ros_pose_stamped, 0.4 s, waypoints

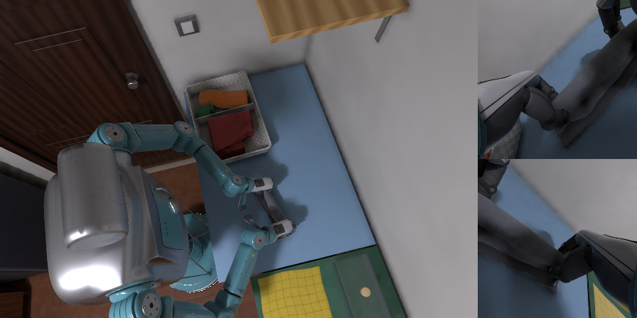R 513 -123 829, 18 1 -98, 98 0 18, 10, tips 17 34 123, 20 59 126, 4 59 126. L 503 53 829, 17 0 -98, -98 0 -17, 9, tips 16 -27 125, 21 -52 126, 1 -51 127. Base. Camera 363 -256 2044, 5 37 -93, 95 -32 -7
right_pose: {position: {x: 0.5128, y: -0.1234, z: 0.8287}, orientation: {x: 0.704, y: 0.704, z: 0.068, w: 0.063}}
right_gripper: {position: 0.0098}
right_thumb: {thumb_x: 0.0174, thumb_y: 0.0343, thumb_z: 0.1234}
right_index: {index_x: 0.0204, index_y: 0.0592, index_z: 0.1261}
right_middle: {middle_x: 0.0045, middle_y: 0.0589, middle_z: 0.1260}
left_pose: {position: {x: 0.5033, y: 0.0533, z: 0.8292}, orientation: {x: -0.704, y: 0.705, z: -0.061, w: 0.062}}
left_gripper: {position: 0.0095}
left_thumb: {thumb_x: 0.0157, thumb_y: -0.0271, thumb_z: 0.1252}
left_index: {index_x: 0.0214, index_y: -0.0523, index_z: 0.1262}
left_middle: {middle_x: 0.0012, middle_y: -0.0510, middle_z: 0.1275}
base: {forward: 0.0000, left: 0.0000, turn_left: 0.000}

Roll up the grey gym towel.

right_pose: {position: {x: 0.5129, y: -0.1244, z: 0.8279}, orientation: {x: 0.705, y: 0.703, z: 0.068, w: 0.063}}
right_gripper: {position: 0.0000}
right_thumb: {thumb_x: 0.0185, thumb_y: 0.0581, thumb_z: 0.1142}
right_index: {index_x: 0.0197, index_y: 0.0398, index_z: 0.1182}
right_middle: {middle_x: 0.0047, middle_y: 0.0493, middle_z: 0.1208}
left_pose: {position: {x: 0.5034, y: 0.0529, z: 0.8302}, orientation: {x: -0.704, y: 0.705, z: -0.060, w: 0.061}}
left_gripper: {position: 0.0000}
left_thumb: {thumb_x: 0.0181, thumb_y: -0.0603, thumb_z: 0.1135}
left_index: {index_x: 0.0188, index_y: -0.0304, index_z: 0.1164}
left_middle: {middle_x: 0.0050, middle_y: -0.0385, middle_z: 0.1203}
base: {forward: 0.0001, left: 0.0000, turn_left: 0.000}
